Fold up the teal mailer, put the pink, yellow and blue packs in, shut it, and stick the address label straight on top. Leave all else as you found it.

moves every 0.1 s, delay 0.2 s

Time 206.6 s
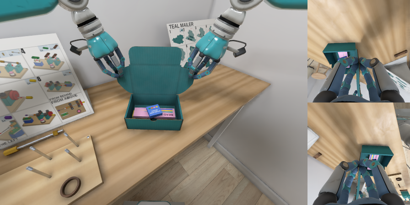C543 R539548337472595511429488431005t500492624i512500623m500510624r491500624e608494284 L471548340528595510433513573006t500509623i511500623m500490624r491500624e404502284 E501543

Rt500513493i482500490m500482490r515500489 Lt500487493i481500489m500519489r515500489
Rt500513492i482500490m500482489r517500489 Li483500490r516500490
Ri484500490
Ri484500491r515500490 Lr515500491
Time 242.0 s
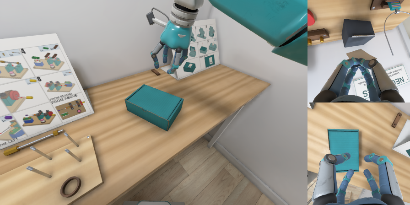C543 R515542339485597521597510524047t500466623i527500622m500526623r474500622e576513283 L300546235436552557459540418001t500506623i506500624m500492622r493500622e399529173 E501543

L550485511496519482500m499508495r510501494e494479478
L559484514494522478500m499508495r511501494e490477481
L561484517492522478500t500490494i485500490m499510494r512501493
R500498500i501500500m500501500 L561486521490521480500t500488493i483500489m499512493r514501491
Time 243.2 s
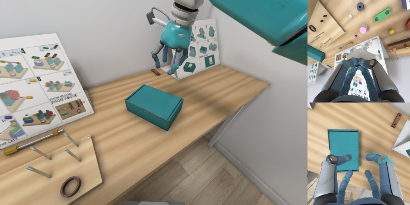C543 R515541339485596521597510524048t500469623i530500623m500530623r470500623e576513283 L372536265530591530432542440001t500506623i506500623m500492621r493500622e369504183 E501543

L556499535493507497500m498512493r514502491e486502558
L557501536496505499500m498512493r514502491e494507561
L558503536498504501500m498512493r514502491e500510562
L558503535499503502500m498512493r514502491e507513563
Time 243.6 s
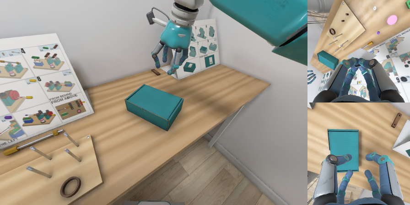C543 R515541339485597521597510524048t500469623i530500623m500530623r470500623e576513283 L397536280537592511426537444001t500506623i506500623m500492621r493500622e362504209 E501543

L558503535499502502500m498512493r514502491e516517564
L558503534500502502500m498512493r514502491e525518564
L559503534501502502500m498512493r514502491
L559504531503502502500m498512493r514502491
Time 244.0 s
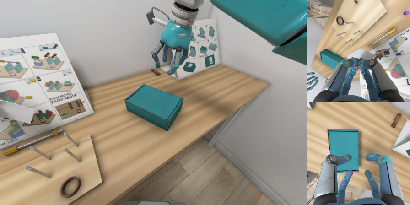C543 R515541339485596521597510524048t500469623i530500623m500530623r470500623e576513283 L422538295534594507422532446001t500506623i506500623m500492621r493500622e368511237 E501543

L560504527507501504500m498512493r514502491
L560505520513500506500m498512493r514502491
L559505514519500507500m498512493r514502491e539517527
L559506509525500508500m498512493r514502491
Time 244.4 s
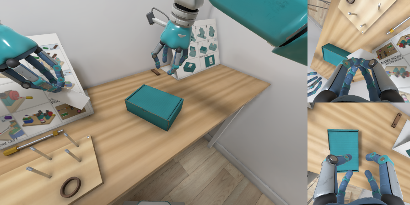C543 R515542339485597521597510524048t500469623i530500623m500530623r470500623e576513283 L448541309529595513419532450001t500506623i506500623m500492621r493500622e384517259 E501543

L560507505529499509500m498512493r514502491
L559507503531498509500m498512493r514502491
L559507502533499509500m498512493r514502491
R502505501499500499500 L558508502533499510500m498512493r514502491
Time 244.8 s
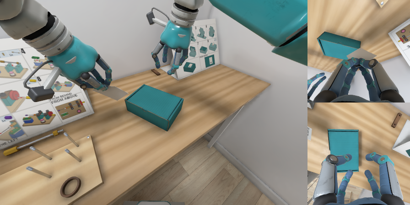C543 R515541339485597521597510524048t500469623i530500623m500530623r470500623e576513283 L474544314517586548415537463001t500506623i506500623m500492621r493500622e404524267 E501543

R505516505496501498500 L556509502531498510500m498512493r514502491
R505524507495501496500 L549513504526499508500m498512493r514502491
R503525505495500496500 L536520507518500505500t500489494i484500490m498510495r513502492
R501523501496500496500 L522522509510500503500t500488493i483500489m498512493r514502491
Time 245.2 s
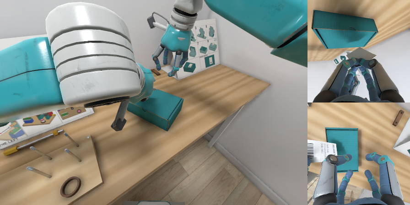C543 R517547341487598518597509523048t500469623i530500623m500530623r470500623e574513283 L499548316504557582410538479001t500506623i506500623m500492621r493500622e428529270 E501543

R499523498497500495500 L511519508504500501500m498512493r514502491
R499517498498500496500 L505512505t500490494i485500491m497509495r512503493
R499507499 Lt500491495i487500492m497507496r510503494
Lm497507496r510503494
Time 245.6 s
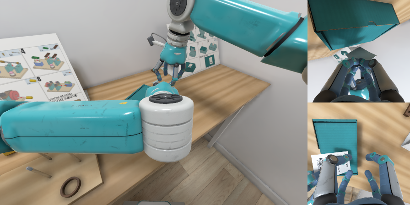C543 R517558341494599512597503522048t500469623i530500623m500530623r470500623e570513283 L508557320502545589408537484001t500506623i506500623m500492622r493500622e435530269 E501543

L500499499m497507496r510503494
Lm497507496r510503494
Lm497507496r510503494
Lm497507496r510503494
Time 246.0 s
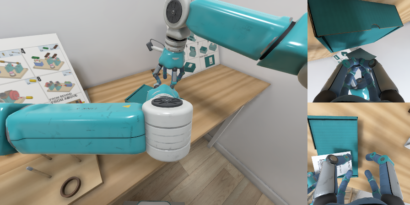C543 R517559341495599511597503522048t500469623i530500623m500530623r470500623e570513283 L508558321502546589409537484001t500506623i506500623m500492622r493500622e435530269 E501543

Lm497507496r510503494
L499498498m497507496r510503494
Lm497507496r510503494
L500499499m497507496r510503494
Lm497507497r510503494
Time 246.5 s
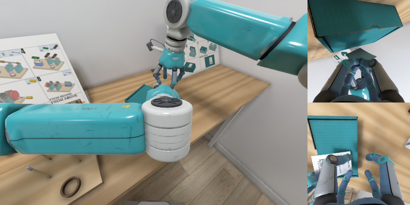C543 R517559341495599511597503522048t500469623i530500623m500530623r470500623e570513283 L508558320502546589409537484001t500506623i506500623m500492621r493500622e435530268 E501543

R500499499 L500499500m497507497r510503494
R499502498500500499500 L500503501m497507496r511503493
R498505496499500498500 L499507502m497507496r511503494
R497506495499500497500 L499508501m497507496r511503494
R498506496499500497500 L499507499m497507496r511503493
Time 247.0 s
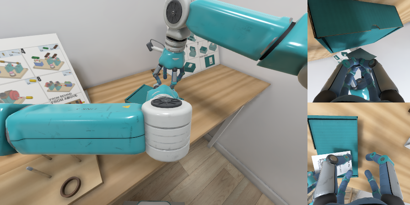C543 R517560341496599511597502522048t500469623i530500623m500530623r470500623e569513283 L508559321502546589409537484001t500506623i506500623m500492622r493500622e435531268 E501543

R498506496499500497500 L499506497m497507496r511503493
R497506496499500497500 L499505497m497507496r511503493
R497505496499500497500 L498505497m497507496r511503493
R498505496 L498505497m497507496r511503493e498500500
